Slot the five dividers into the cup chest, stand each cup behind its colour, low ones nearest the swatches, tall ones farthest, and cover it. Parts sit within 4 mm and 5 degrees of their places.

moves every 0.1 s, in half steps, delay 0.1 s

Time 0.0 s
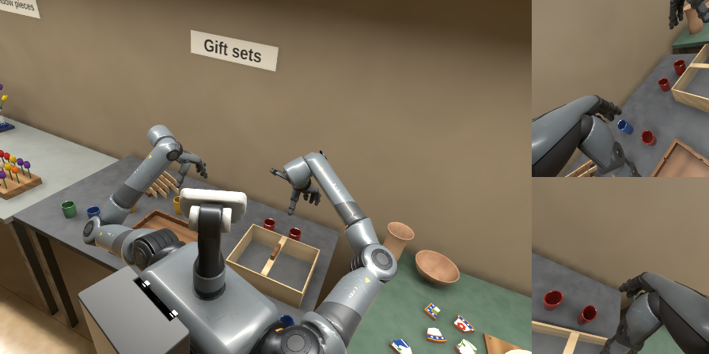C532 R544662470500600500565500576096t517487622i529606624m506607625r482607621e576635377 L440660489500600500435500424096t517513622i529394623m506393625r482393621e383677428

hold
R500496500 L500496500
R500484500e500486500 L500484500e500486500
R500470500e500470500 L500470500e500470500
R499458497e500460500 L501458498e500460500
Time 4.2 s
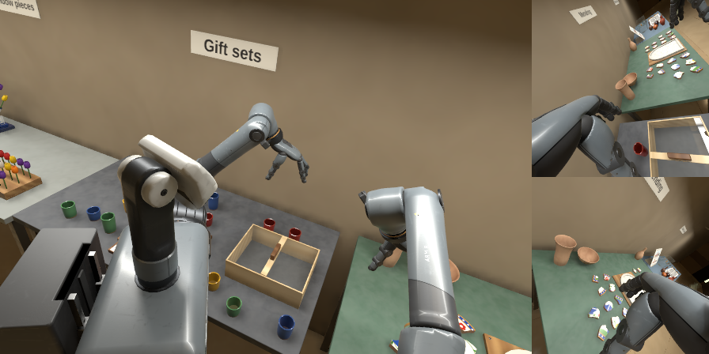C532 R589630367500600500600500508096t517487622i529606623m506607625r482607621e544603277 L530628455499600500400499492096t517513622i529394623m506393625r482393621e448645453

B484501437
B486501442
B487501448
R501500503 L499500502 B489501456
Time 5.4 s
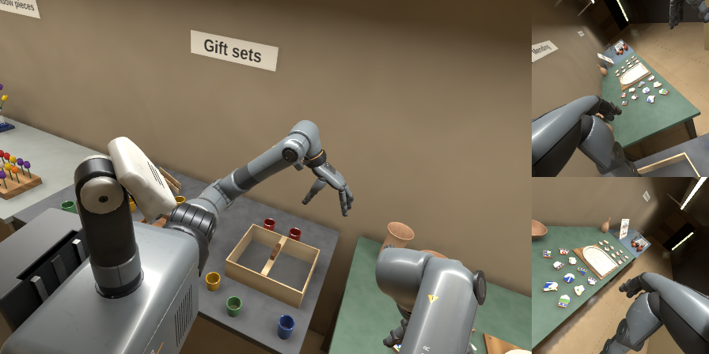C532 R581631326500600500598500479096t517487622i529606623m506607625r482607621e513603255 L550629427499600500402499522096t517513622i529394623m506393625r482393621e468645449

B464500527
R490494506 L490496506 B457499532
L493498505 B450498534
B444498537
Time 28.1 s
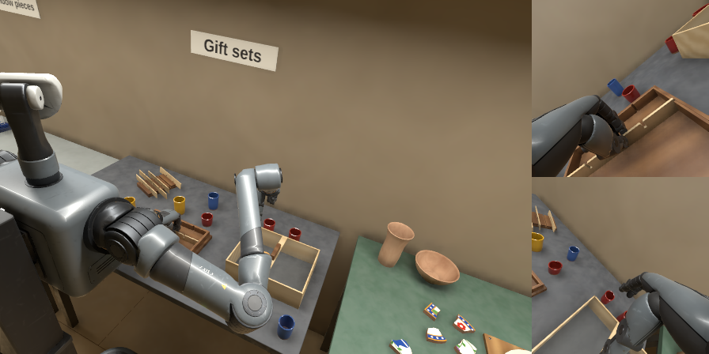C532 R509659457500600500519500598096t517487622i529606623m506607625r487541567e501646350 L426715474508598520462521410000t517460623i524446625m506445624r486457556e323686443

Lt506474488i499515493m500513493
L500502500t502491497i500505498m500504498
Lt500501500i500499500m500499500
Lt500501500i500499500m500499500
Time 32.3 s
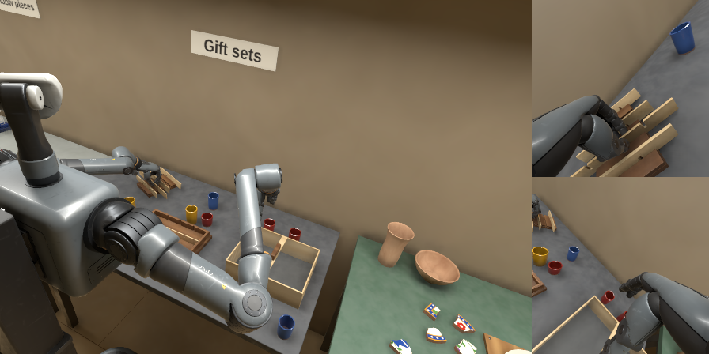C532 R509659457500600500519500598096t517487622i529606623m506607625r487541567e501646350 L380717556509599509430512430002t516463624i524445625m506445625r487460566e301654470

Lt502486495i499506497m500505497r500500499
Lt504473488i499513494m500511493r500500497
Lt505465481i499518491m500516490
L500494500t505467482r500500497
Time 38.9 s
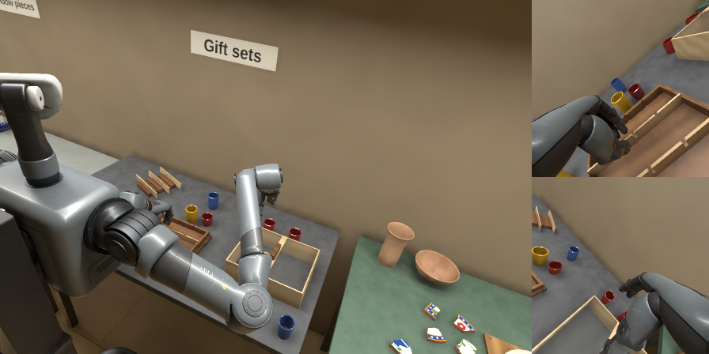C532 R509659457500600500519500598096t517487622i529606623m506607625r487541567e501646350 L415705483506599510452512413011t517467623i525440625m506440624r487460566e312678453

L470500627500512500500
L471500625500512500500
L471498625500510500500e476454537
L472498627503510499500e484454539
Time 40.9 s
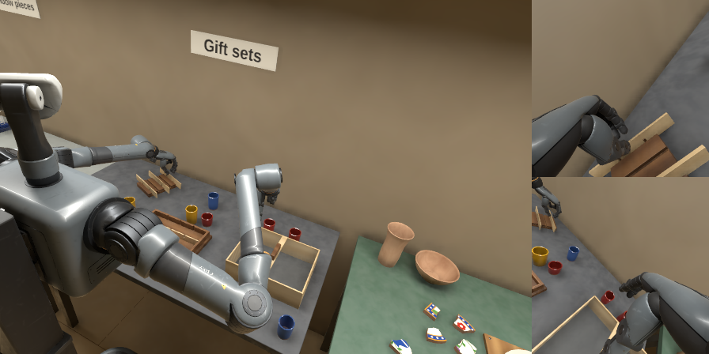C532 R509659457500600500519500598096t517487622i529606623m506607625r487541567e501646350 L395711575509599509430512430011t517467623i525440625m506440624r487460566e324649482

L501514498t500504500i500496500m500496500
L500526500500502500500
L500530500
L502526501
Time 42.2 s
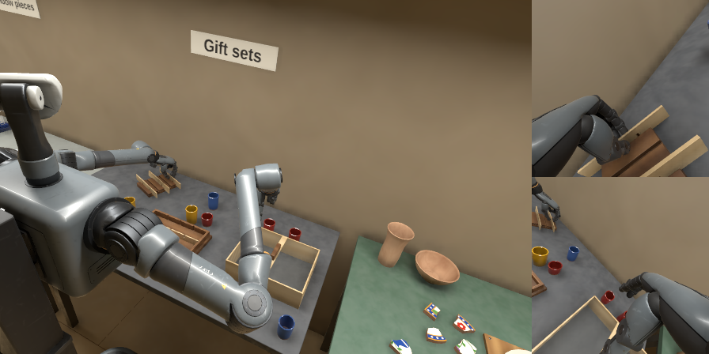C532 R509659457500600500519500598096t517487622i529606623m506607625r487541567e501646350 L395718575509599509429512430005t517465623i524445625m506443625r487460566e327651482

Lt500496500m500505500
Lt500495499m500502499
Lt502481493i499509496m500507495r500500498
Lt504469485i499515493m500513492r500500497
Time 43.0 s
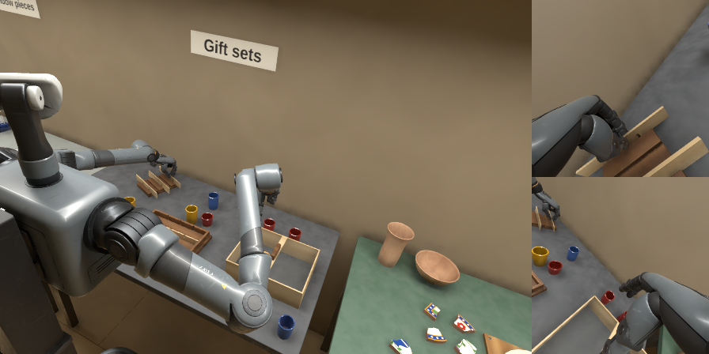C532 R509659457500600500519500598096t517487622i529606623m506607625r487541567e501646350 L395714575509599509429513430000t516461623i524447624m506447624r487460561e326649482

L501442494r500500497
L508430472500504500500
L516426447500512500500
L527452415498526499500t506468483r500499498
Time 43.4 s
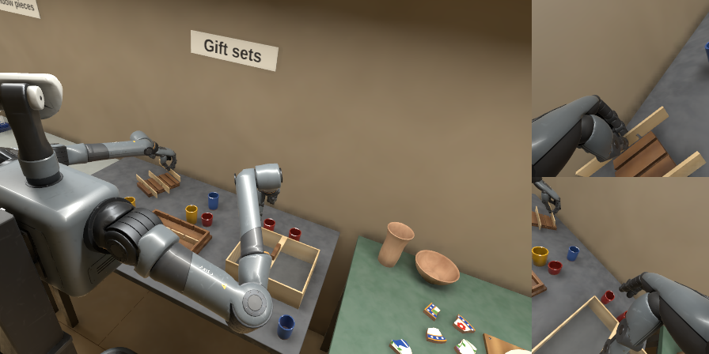C532 R509659457500600500519500598096t517487622i529606623m506607625r487541567e501646350 L397701569509599509427513433000t516461623i524447624m506447624r487460559e317645482

L534480391498538499500
L539496383498540499500
L540500381498538499500r500499499
L541502379498538499500
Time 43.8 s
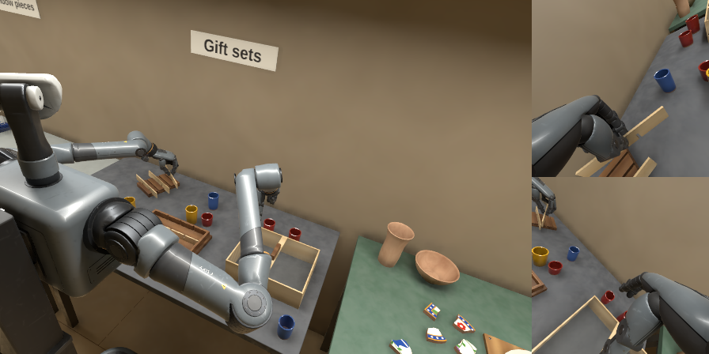C532 R509659457500600500519500598096t517487622i529606623m506607625r487541567e501646350 L405697545512599506412513455000t516461623i524447625m506447624r487458557e307645478

L541502379498538499500
L541502379498538499500e485496494
L539500378498538499500
L541500379498538499500
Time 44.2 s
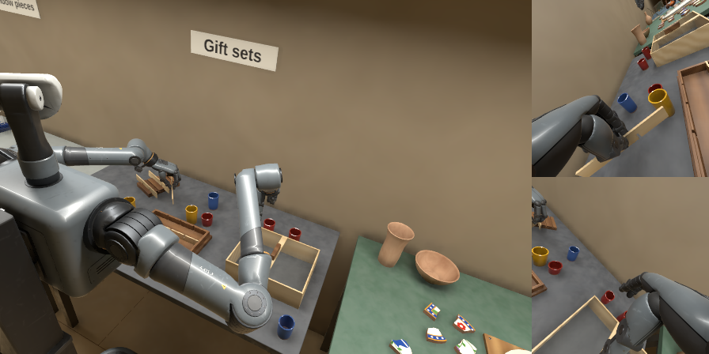C532 R509659457500600500519500598096t517487622i529606623m506607625r487541567e501646350 L413697519514599503403514481000t516461623i524447625m506447624r487458557e302645476

L541502379497538501500
L540500381498538499500
L540498381498538499500
L540500381498536499500
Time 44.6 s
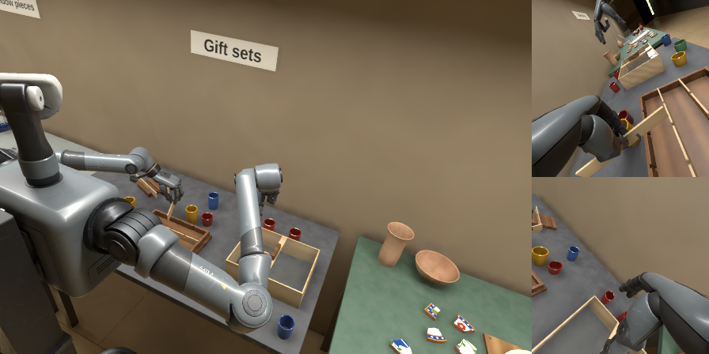C532 R509659457500600500519500598096t517487622i529606623m506607625r487541567e501646350 L422696489515599498402515512000t516461623i524447625m506447624r487458557e304647476

L539500387498536499500
L534500400498534499500
L527500417498530499500i498520490m500515492r500499499
L520502440498524499500
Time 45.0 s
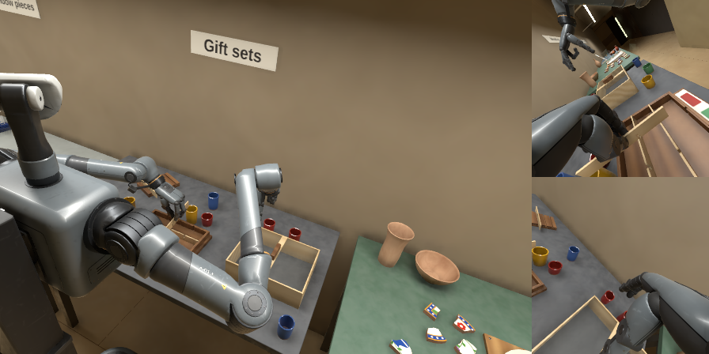C532 R510659457500600500519500598096t517487622i529606623m506607625r487541567e501646350 L429696471515599494407516533000t516461623i524447625m506447624r486458557e311650478

L511508461500516500500
L509512473500508500500
L508516477
L506520480
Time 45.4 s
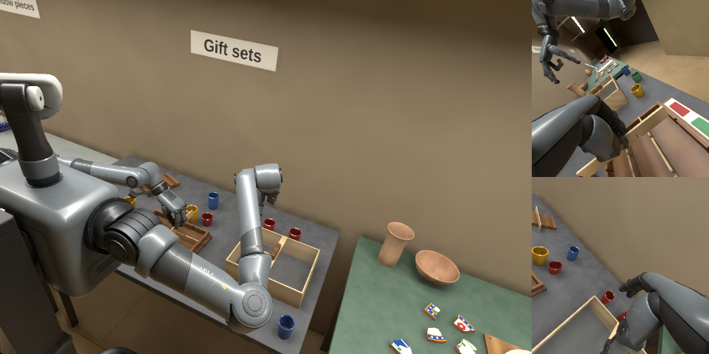C532 R509659457500600500519500598096t517487622i529606623m506607625r487541567e501646350 L431699463514599493410516540000t516461623i524447625m506447624r486457556e314653478

L505524487
L501528494
L499524497
L500514500
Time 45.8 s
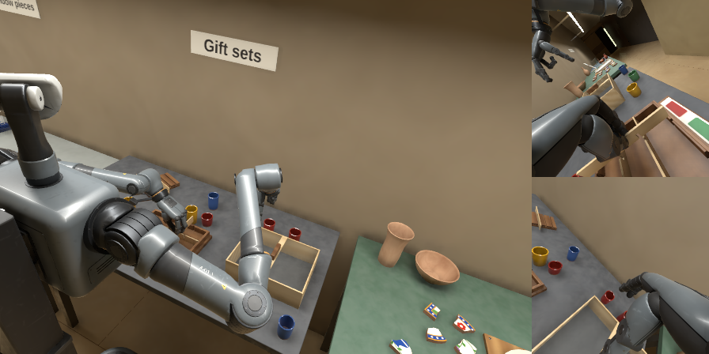C532 R509659457500600500519500598096t517487622i529606623m506607625r487541567e501646350 L431704461514599493410516540000t516461623i524447625m506447624r486457556e315655476

hold
hold
hold
L504504497501502503500
L508508493502504505500
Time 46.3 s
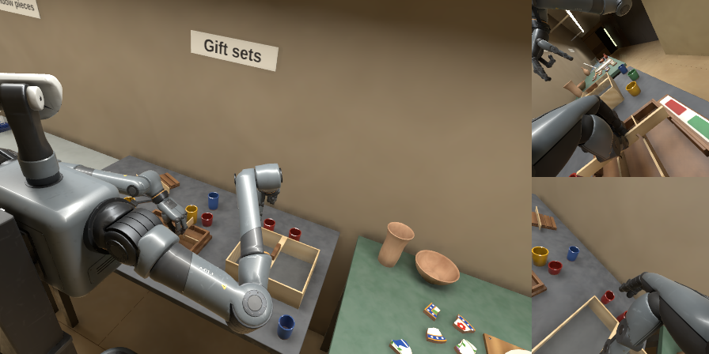C532 R509659457500600500519500598096t517487622i529606623m506607625r487541567e501646350 L432705461513599493410515541000t516461623i524447625m506447624r486457556e316656476

L505510494
L504508497
L500508500
L500508500
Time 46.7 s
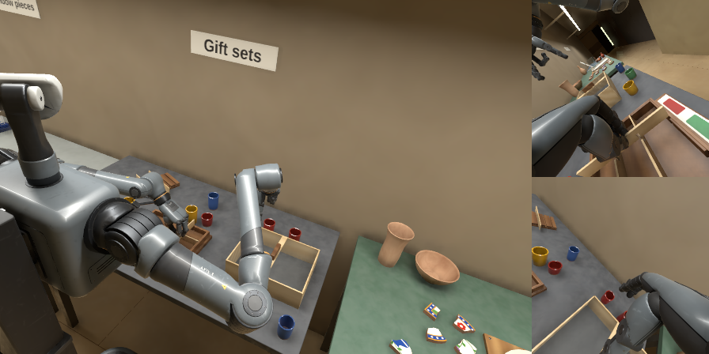C532 R510659457500600500519500598096t517487622i529606623m506607625r487541567e501646350 L433707460512599493410513542000t516461623i524447625m506447624r486457556e317656476

L500510500
L500510500
hold
hold
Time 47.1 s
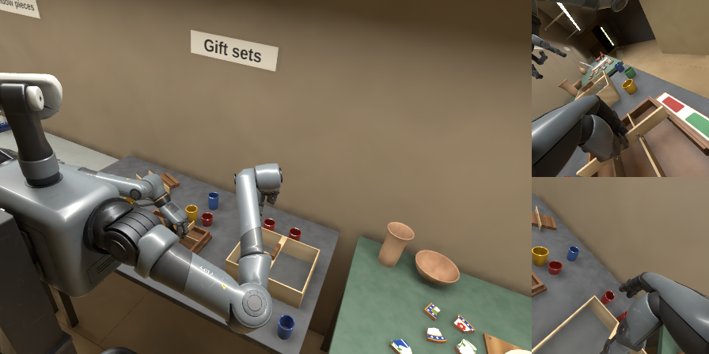C532 R509659457500600500519500598096t517487622i529606623m506607625r487541567e501646350 L433709460512599493410514542000t516461623i524447625m506447624r486457556e318657476

hold
L498508499
L498516499
L500518500
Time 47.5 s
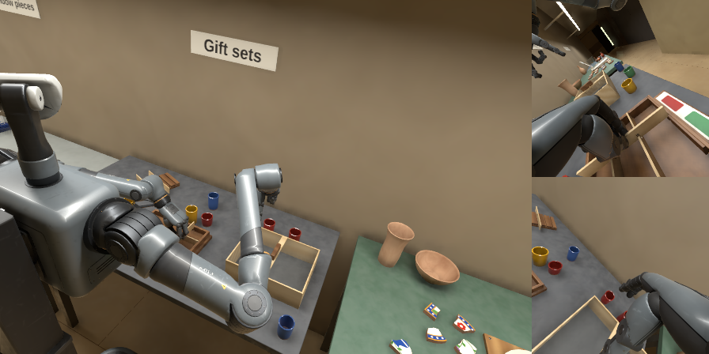C532 R509659457500600500519500598096t517487622i529606623m506607625r487541567e501646350 L432711460512599493410514542000t516461623i524447625m506447624r486457556e317658476

L500516500
L500516500
L500514500
L500508500
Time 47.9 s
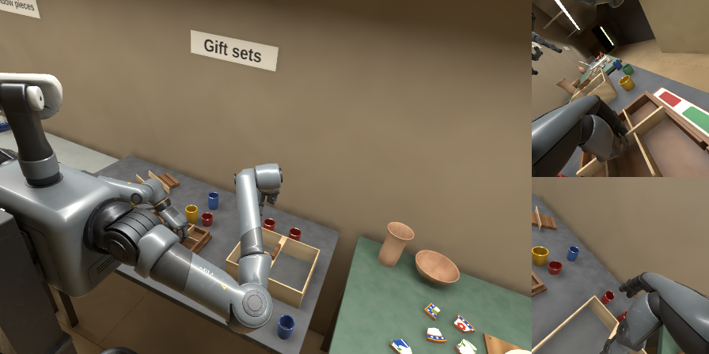C532 R509659457500600500519500598096t517487622i529606623m506607625r487541567e501646350 L433714460512599493410514542000t516461623i524447625m506447624r486457556e318659475

hold
Lt507468483i498521489m500514492
hold
Lt505475489i499516493m500511494
L500502500t501491497i500505498m500504498
Lt499500500i500499500m500499500
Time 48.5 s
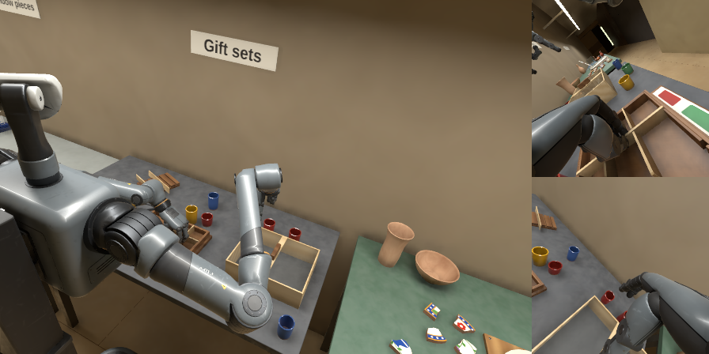C532 R509659457500600500519500598096t517487622i529606623m506607625r487541567e501646350 L433714460512599493410514542000t517462623i524447625m506447624r486457556e318659475

Lt500501500i500499500m500499500
Lt500501500i500498500m500498500
L500502500t500502500i500498500m500498500
L500498500t500504500i500496500m500496500
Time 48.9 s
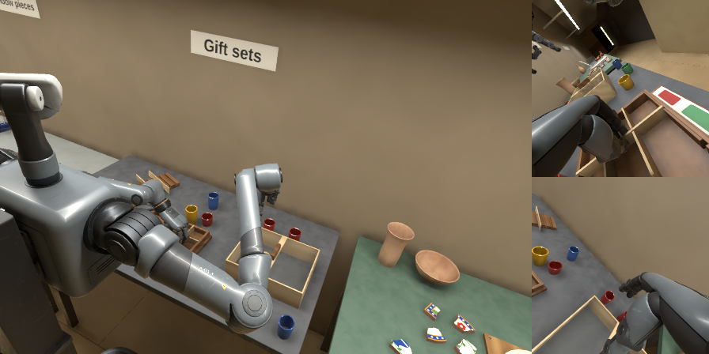C532 R509659457500600500519500598096t517487622i529606623m506607625r487541567e501646350 L433715460512599493410514542004t516464623i524444625m506444624r486457556e318659475

L497482501
L495464509t500501500i500496500m500497500r500502504
L484458535500490500500m500498500r500503506
L470464561500478500500r500502508
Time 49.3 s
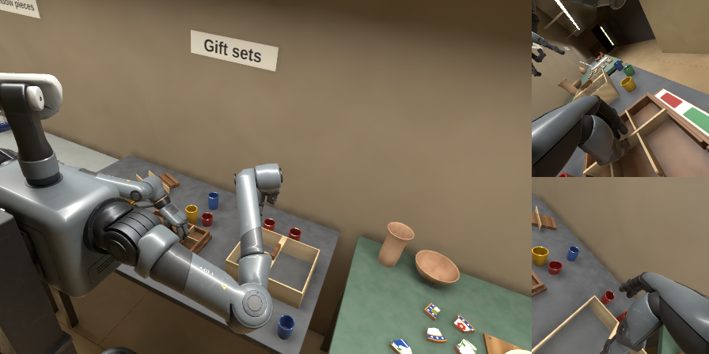C532 R510659457500600500519500598096t517487622i529606623m506607625r487541567e501646350 L430708465512599494408513537010t516466623i525439625m506440624r487460561e316656476

L456480588500468500500
L448492604500464500500t500501500r500500504
L444498611500462500500e451474490
L446500612502462501500r500500502e458476489
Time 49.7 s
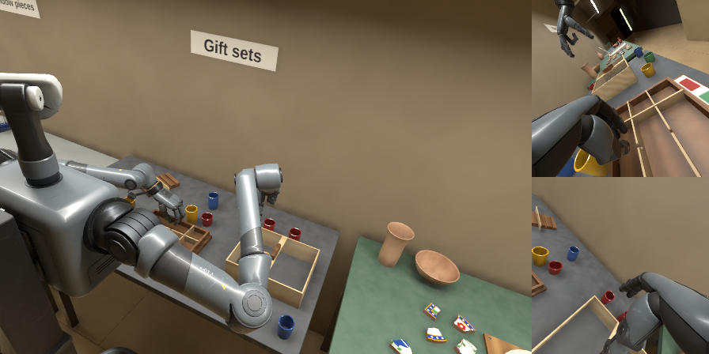C532 R509658457500600500519500598096t517487622i529606623m506607625r487541567e501646350 L421706485513599497402513515011t516467623i525439625m506440624r487460566e305651474

L447500610502462501500e467482490
L447500610500462500500e473486491
L447500610500462500500e479488493
L447500610502462501500
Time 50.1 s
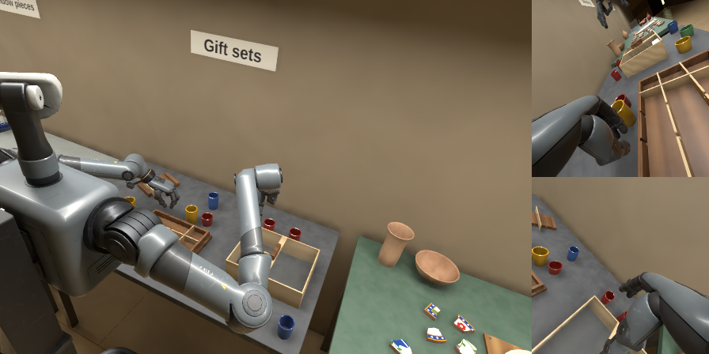C532 R509659457500600500519500598096t517487622i529606623m506607625r487541567e501646350 L409706509513599500402513486012t516467623i525439625m506440624r487460567e299648472

L447500610502462501500
L447500610503462499500
L447500610503462499500
L447500610502462501500
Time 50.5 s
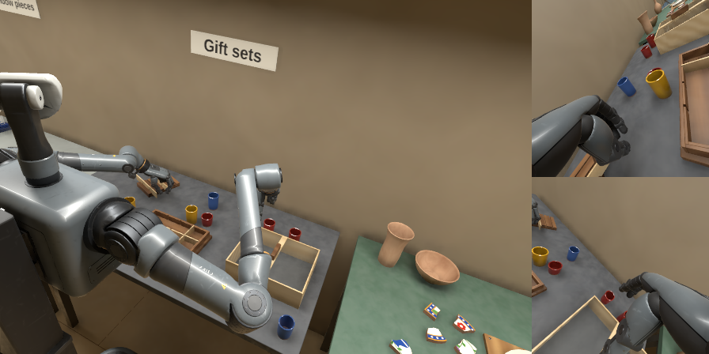C532 R509659457500600500519500598096t517487622i529606623m506607625r487541567e501646350 L398707534512599504410513459012t516467623i525439625m506440624r487460567e298647472

L447498610502462501500
L449500606502462501500
L455506594502466501500
L465512576502472501500
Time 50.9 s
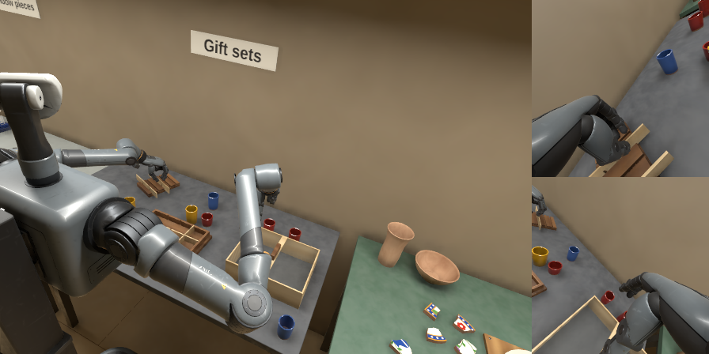C532 R509659457500600500519500598096t517487622i529606623m506607625r487541567e501646350 L387708557509599507424512436012t516467623i525439625m506440624r487460567e303648475

L478518547502482501500
L491522522
L499516506
L502506501
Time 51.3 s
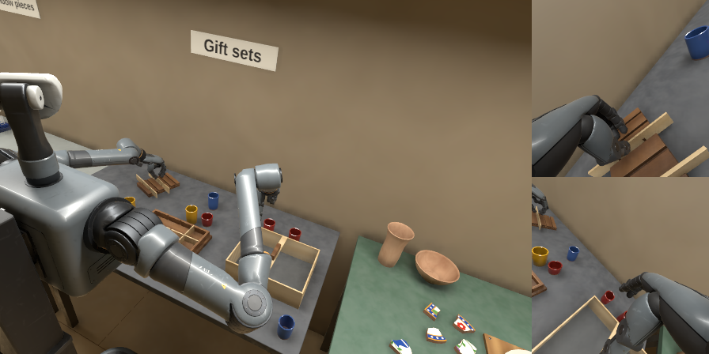C532 R509659457500600500519500598096t517487622i529606623m506607625r487541567e501646350 L384712564508599508430512430012t516467623i525439625m506440624r487460567e306650476

hold
hold
L500512500t500503500i500497500m500496500
L500522500
L501526498
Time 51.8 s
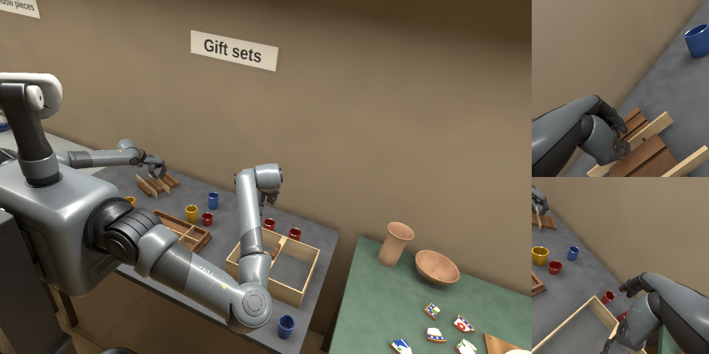C532 R509659457500600500519500598096t517487622i529606623m506607625r487541567e501646350 L384713564508599509429512430015t516469623i525438625m506438624r487460567e307651475

L501524498
hold
L500504500
hold
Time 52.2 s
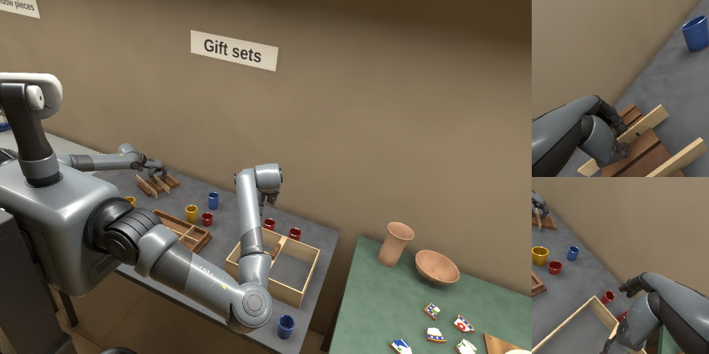C532 R509659457500600500519500598096t517487622i529606623m506607625r487541567e501646350 L384717563508599509429512430018t516470623i525436625m506436624r487460567e308652475

hold
Lt500498500i500504499m500502500
Lt500496500i499506499m500505500
Li500505500
Lt500497500i500503500m500505500
Lt500497500i500504500m500505500
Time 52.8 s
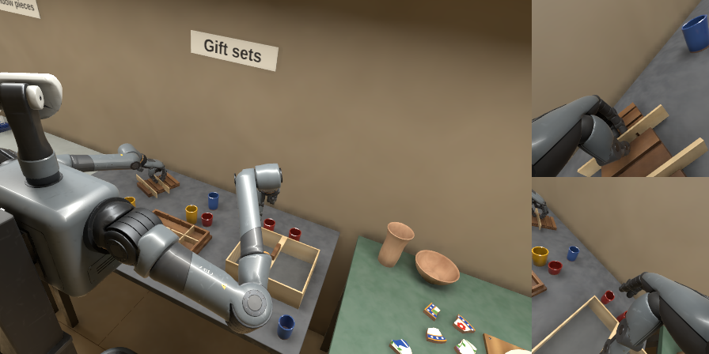C532 R509659457500600500519500598096t517487622i529606623m506607625r487541567e501646350 L384717564508599509429512430009t516467623i525441624m506440624r487460567e308652475

Lt500497500i500504500m500505500
Lt500497500i500504500m500505500
Lt500497500i500504500m500505500
Lt501495499i500502499m500502499
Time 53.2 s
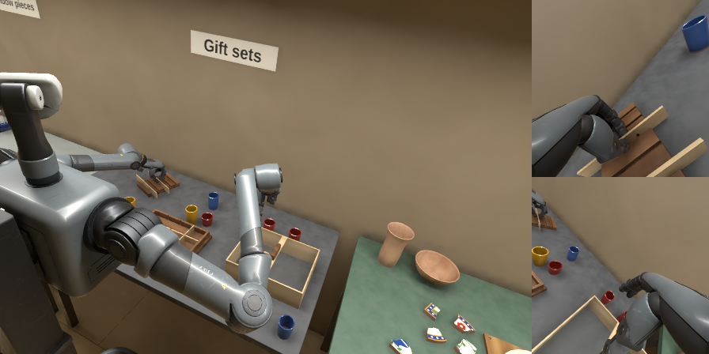C532 R509659457500600500519500598096t517487622i529606623m506607625r487541567e501646350 L384717564508599509429512430002t516464623i524445625m506446625r487460567e308652475

Lt503481493i499508496m500508495r500500498
Lt505469485i499514493m500514491r500500497
Lt505467482i499517492m500516490
L500498500t505467483i499517492m500516490r500500497
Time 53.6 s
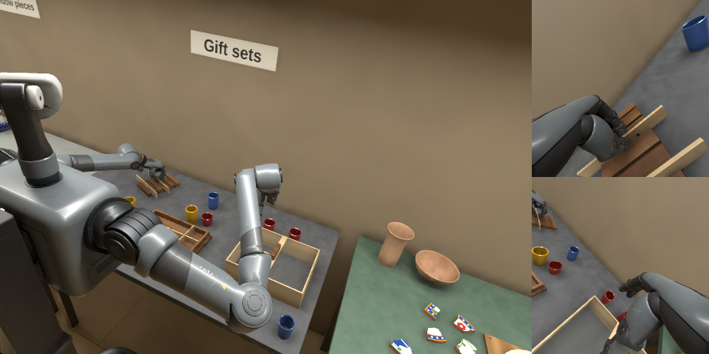C532 R509659457500600500519500598096t517487622i529606623m506607625r487541567e501646350 L384717564508599509429512430000t517461623i524447624m506447624r487460564e308652475

L500486500t505468483m500517490r500500497
L500472500i499518492r500500497
L500456500r500500497
L501442494e479472505
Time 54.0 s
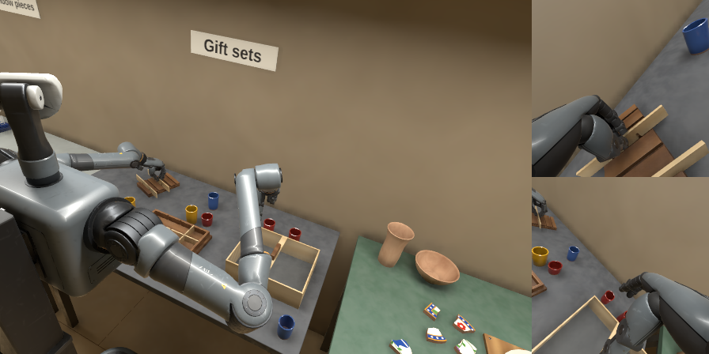C532 R509659457500600500519500598096t517487622i529606623m506607625r487541567e501646350 L384714564508599509429512430000t516461622i524446624m506447624r487460561e306650475

L509432469500508500500r500499497
L519434442498518499500
L530460412498532499500
L539486392498542499500r500499499
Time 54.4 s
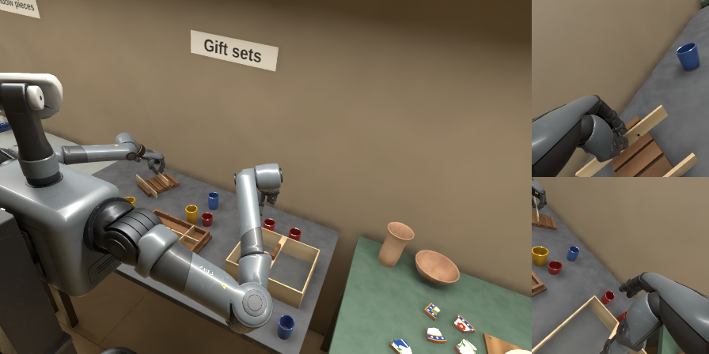C532 R509659457500600500519500598096t517487622i529606623m506607625r487541567e501646350 L387700555510599508423512437000t516461622i524446624m506447624r487459558e299644474

L541502382498546499500
L541504382498546499500
L542504380498544499500
L542502380498544499500
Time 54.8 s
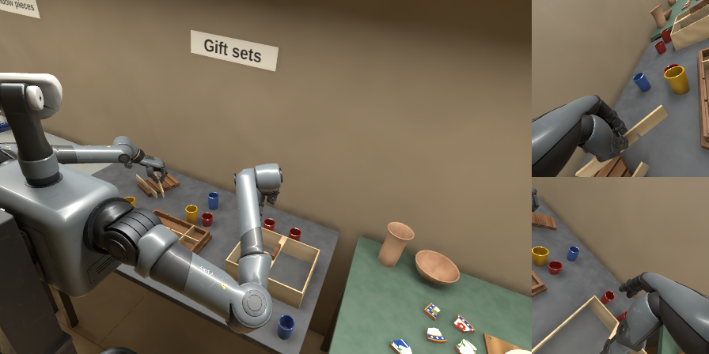C532 R509659457500600500519500598096t517487622i529606623m506607625r487541567e501646350 L395699530512599505407513465000t516461622i524446624m506447624r487458557e293643471

L542502380498544499500
L541504382498544499500
L542504380498544499500e507504504
L541504382498544499500e513504509
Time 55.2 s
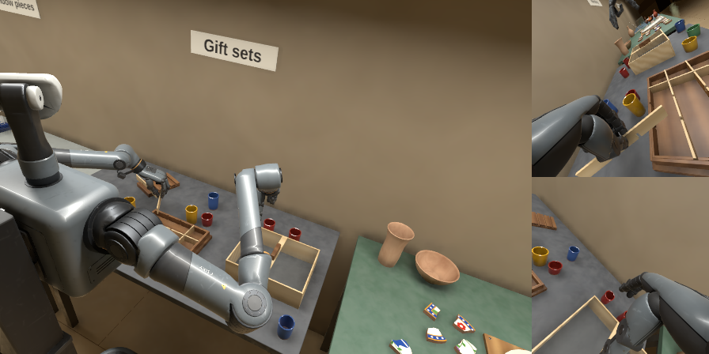C532 R509659457500600500519500598096t517487622i529606623m506607625r487541567e501646350 L406699500514599500401514501000t516461622i524446624m506447624r487458557e293643471

L541502386498542499500
L540500392498540499500
L533502411498540499500
L524504433498536499500
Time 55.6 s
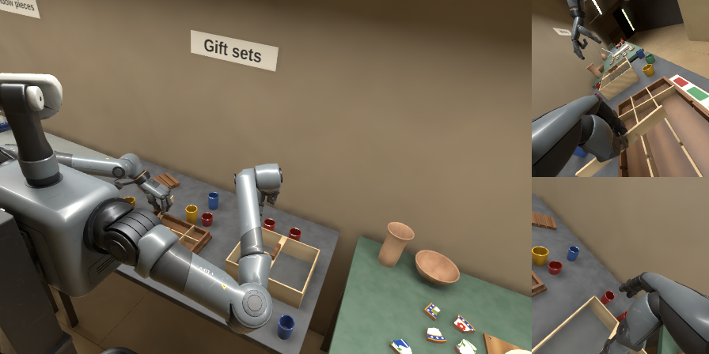C532 R509659457500600500519500598096t517487622i529606623m506607625r487541567e501646350 L413699479514599496405515527000t516461622i524446624m506447624r487458557e298646473

L517504455498524499500
L510508467
L509510473
L508514477500500500500
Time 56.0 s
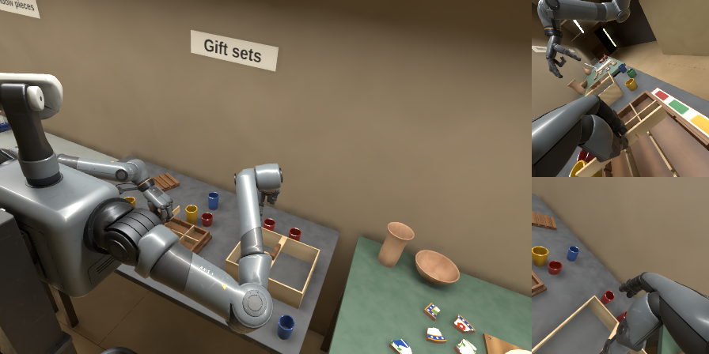C532 R510659457500600500519500598096t517487622i529606623m506607625r487541567e501646350 L416700470514599493410515541000t516461622i524446624m506447624r487458557e301648474

L506520485
L502522492
L499514497
hold
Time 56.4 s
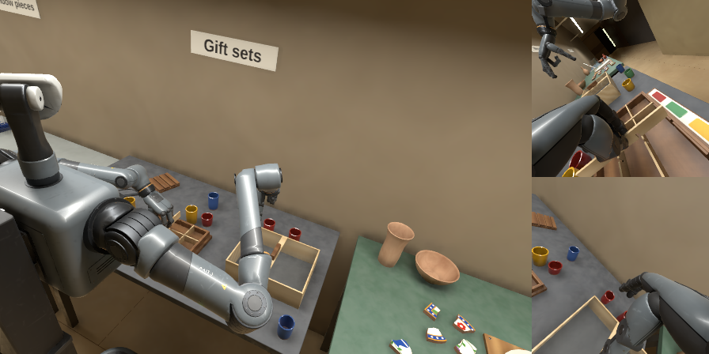C532 R510659457500600500519500598096t517487622i529606623m506607625r487541567e501646350 L417704467514599493410515541000t516461622i524446624m506447624r487458557e302651473

L499500502
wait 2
L500500500
L502502501499502502500
L502506501498506504500
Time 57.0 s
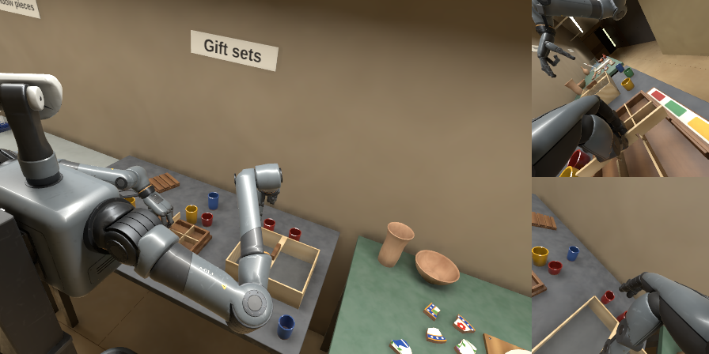C532 R509659457500600500519500598096t517487622i529606623m506607625r487541567e501646350 L417705467514599493410515541000t516461622i524446624m506447624r487458557e302651473

L502510501498506504500
L502510501
L500510500
L500510500
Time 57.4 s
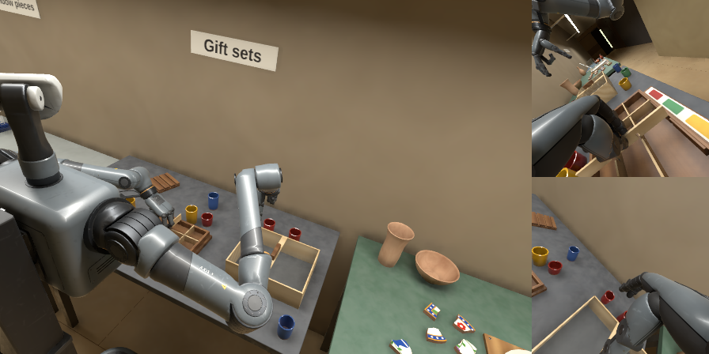C532 R510659457500600500519500598096t517487622i529606623m506607625r487541567e501646350 L418707467511599492411514543000t516461622i524446624m506447624r487458557e304651474

L500510500
L500510500
L500508500
hold
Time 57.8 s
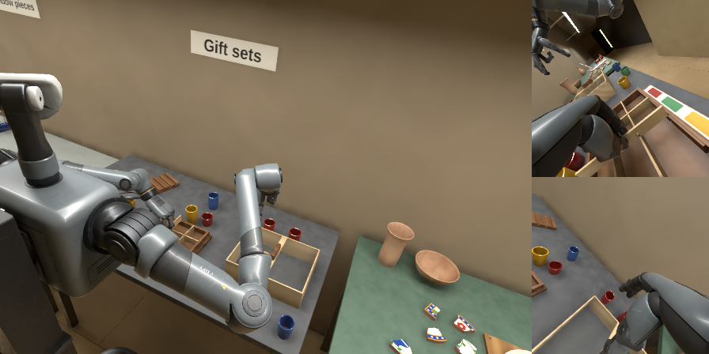C532 R509659457500600500519500598096t517487622i529606623m506607625r487541567e501646350 L418709467512599492411514543000t516461622i524446624m506447624r487458557e304652473

L500500500
hold
hold
L500500500500502500500
Lt505469484i498519491r500499499
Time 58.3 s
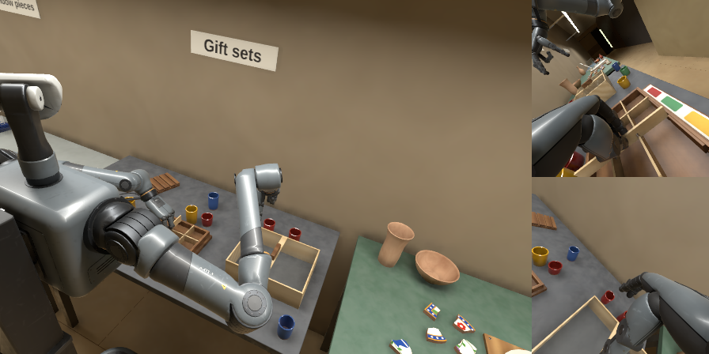C532 R509659457500600500519500598096t517487622i529606623m506607625r487541567e501646350 L417709467512599492411514544000t516461622i524446624m506447624r487458557e304652474

L500502500498502499500
L500504500
L500506500
L500506500
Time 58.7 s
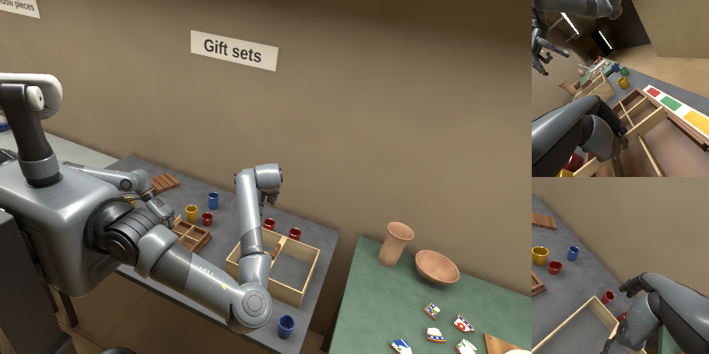C532 R509659457500600500519500598096t517487622i529606623m506607625r487541567e501646350 L417710467512599491412515545000t516461622i524447624m506447624r486457556e304653473

L502504501
hold
hold
L499498502497502501500
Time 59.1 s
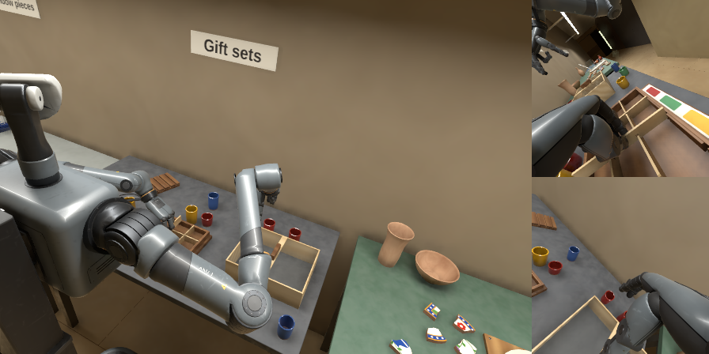C532 R509659457500600500519500598096t517487622i529606623m506607625r487541567e501646350 L418710467512599491412515545000t516461622i524446624m506447624r486457556e305653473

L499494502496502500500
L499494502496502500500
L499496502496502500500
L500500500
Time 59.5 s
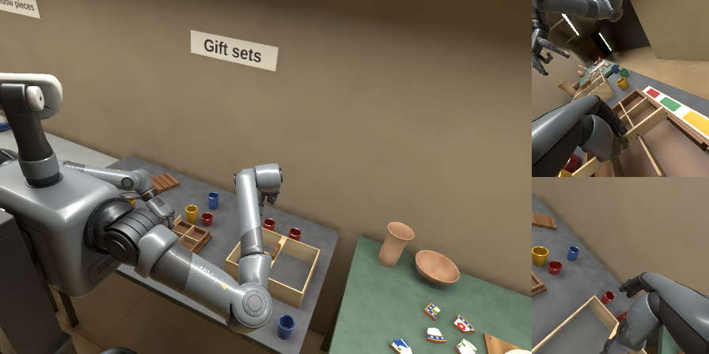C532 R509659457500600500519500598096t517487622i529606623m506607625r487541567e501646350 L417709467512599488412516545000t516461622i524446624m506447624r486457556e305652474

L500504500
L500506500
L500506500
hold
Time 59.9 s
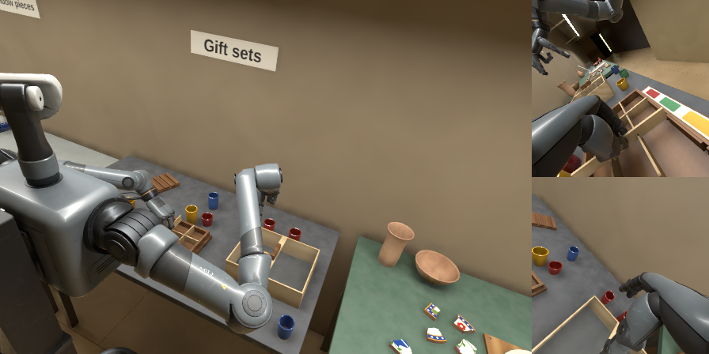C532 R509659457500600500519500598096t517487622i529606623m506607625r487541567e501646350 L417710467512599488412516546000t516461622i524446625m506448624r486457556e305653474

hold
hold
L499498502497502501500
L499496502496502503500
L502494501496502503500
